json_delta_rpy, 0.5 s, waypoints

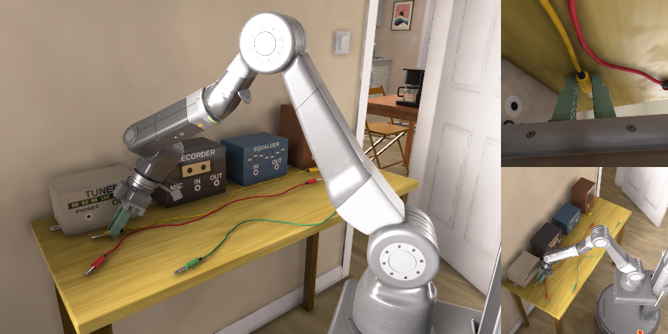R 689 75 16, 39 42 -82, -73 68 0, 16. Camera 75 656 446, 38 -86 -33, -91 -41 1

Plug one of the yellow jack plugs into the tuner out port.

{"arm": {"position": {"x": -5.2, "y": -0.6, "z": 19.2}, "rotation": {"roll": 0.0, "pitch": 0.0, "yaw": -1.5}, "grip": 0.00}}
